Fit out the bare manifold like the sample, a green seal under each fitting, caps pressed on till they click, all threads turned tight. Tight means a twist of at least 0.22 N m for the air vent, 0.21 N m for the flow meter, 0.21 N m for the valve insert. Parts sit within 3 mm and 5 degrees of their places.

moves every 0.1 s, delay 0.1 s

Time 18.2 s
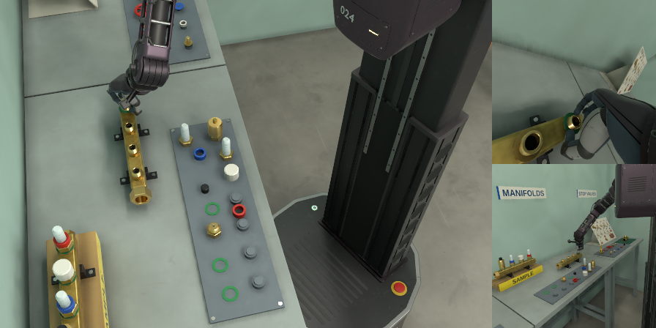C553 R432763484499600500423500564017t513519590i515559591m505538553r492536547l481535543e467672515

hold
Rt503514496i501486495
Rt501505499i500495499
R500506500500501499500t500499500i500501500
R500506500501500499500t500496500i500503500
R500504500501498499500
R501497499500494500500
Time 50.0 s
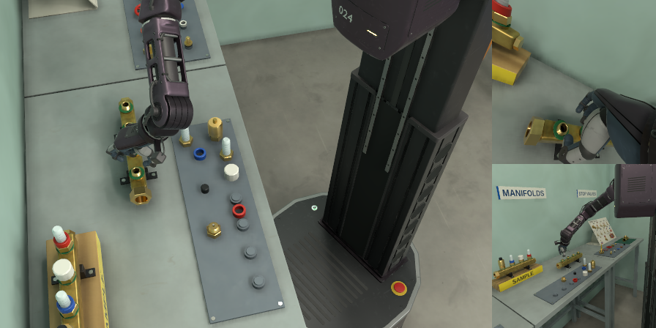C553 R443751437500600500403500523026t513512590i513566591m505536562r491534554l482532549e462673490

hold
Rl500500501
Rl500501501
Rt502499504i500503505m500500504
Rt503494509i501510511m499504519
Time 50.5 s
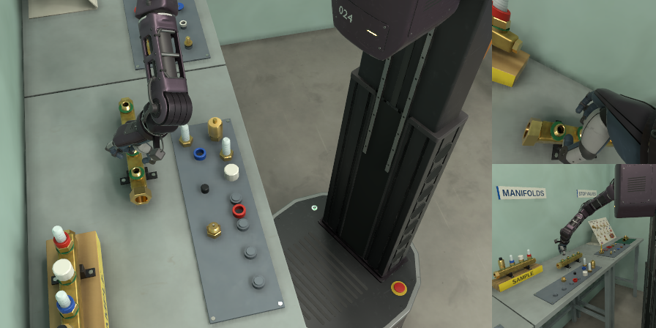C553 R443750437500600500403500523026t513512590i513566592m505536562r491534555l482533550e462672490

Rt501486513i502518512m499522536
Rt500480509i504519507m500541536
Rt498484504i505509503m501544523
Rt498491500i504504500m501533507
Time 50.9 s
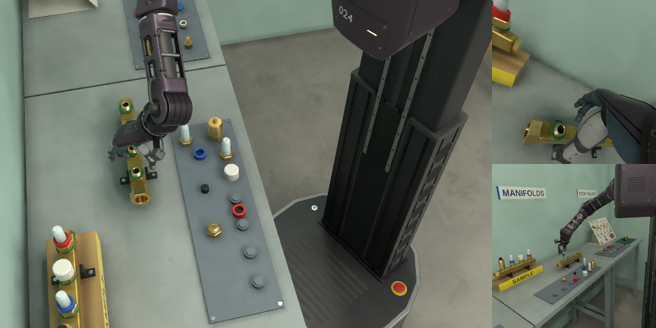C553 R443750437500600500403500523075t515493604i517588605m505573605r491534555l482533550e462672490

Ri503501500m501517500
hold
Rt499505501i501495501m500495500
R502498499500495500500t499511501i500488501m500488500e498495502
